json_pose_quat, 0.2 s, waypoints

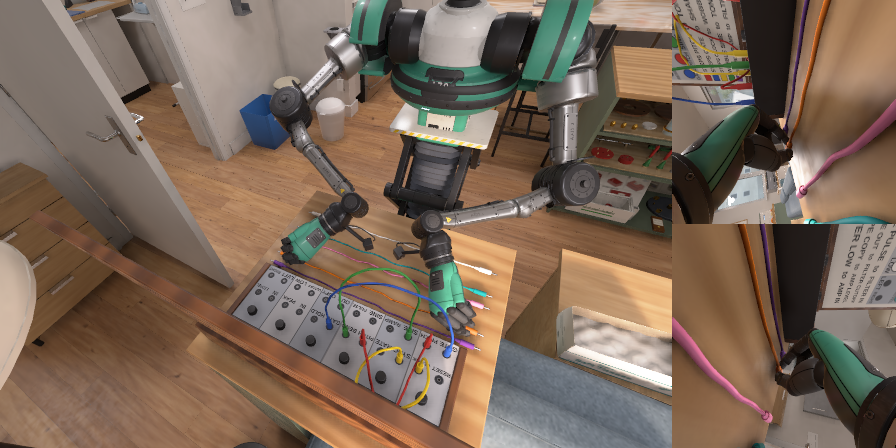R 537 -229 13, 4 -77 -64, 100 -1 8, 0, tips 14 37 124, 16 57 126, 6 44 66, -9 41 58, -21 39 52. L 540 214 13, 8 76 -64, -100 3 -8, 0, tips 13 -37 124, 17 -57 126, 7 -44 65, -10 -41 57, -22 -41 52. Base. Camera 877 145 635, -57 -37 -73, -46 88 -8
{"right": {"position": [0.537, -0.229, 0.013], "rotation": [0.323, 0.654, 0.625, -0.277], "gripper": 0.000, "thumb": [0.014, 0.037, 0.124], "index": [0.016, 0.057, 0.126], "middle": [0.006, 0.044, 0.066], "ring": [-0.009, 0.041, 0.058], "little": [-0.021, 0.039, 0.052]}, "left": {"position": [0.540, 0.214, 0.013], "rotation": [0.328, -0.643, 0.639, 0.266], "gripper": 0.000, "thumb": [0.013, -0.037, 0.124], "index": [0.017, -0.057, 0.126], "middle": [0.007, -0.044, 0.065], "ring": [-0.010, -0.041, 0.057], "little": [-0.022, -0.041, 0.052]}, "base": [0.000, 0.000, 0.000]}

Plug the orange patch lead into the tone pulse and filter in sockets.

{"right": {"position": [0.537, -0.228, 0.021], "rotation": [0.318, 0.656, 0.627, -0.273], "thumb": [0.015, 0.045, 0.122], "index": [0.017, 0.049, 0.123], "middle": [0.006, 0.044, 0.063], "ring": [-0.010, 0.042, 0.057], "little": [-0.021, 0.040, 0.052]}, "left": {"position": [0.540, 0.214, 0.021], "rotation": [0.323, -0.646, 0.640, 0.262], "thumb": [0.016, -0.048, 0.121], "index": [0.019, -0.044, 0.122], "middle": [0.007, -0.044, 0.064], "little": [-0.021, -0.041, 0.052]}, "base": [0.000, 0.000, -0.001]}
